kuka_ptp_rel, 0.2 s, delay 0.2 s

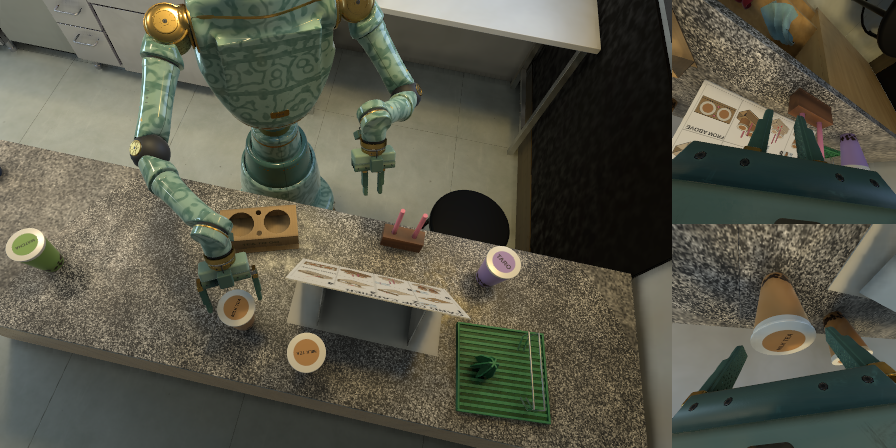R joints 68 26 -52 64 66 -84 54, 696 -250 1009, 54 -1 -84, 2 100 0, 110. L joints 38 29 -33 120 75 -127 83, 492 181 1012, 49 -7 -87, 12 99 -1, 30. Torso joints 386. Base. Camera 1026 -148 2052, -40 17 -90, 30 95 5

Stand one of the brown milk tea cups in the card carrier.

R: PTP_REL {A1 0.37, A2 -1.96, A3 -0.25, A4 -5.02, A5 -1.16, A6 3.54, A7 -3.08}
L: PTP_REL {A1 0.01, A2 -0.01, A3 0.00, A4 -0.05, A5 -0.02, A6 0.03, A7 -0.04}
